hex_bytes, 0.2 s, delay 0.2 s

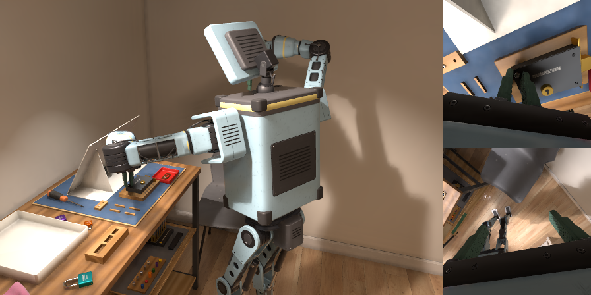R 209 469 1891, 0 100 0, 79 0 62, 110. L -392 809 1412, -1 100 0, 79 1 62, 16. Base. Camera 1728, 1 40 92, 100 -3 0

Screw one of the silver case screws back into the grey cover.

8008008008008008000007FF8048038027F125EDB4800800800
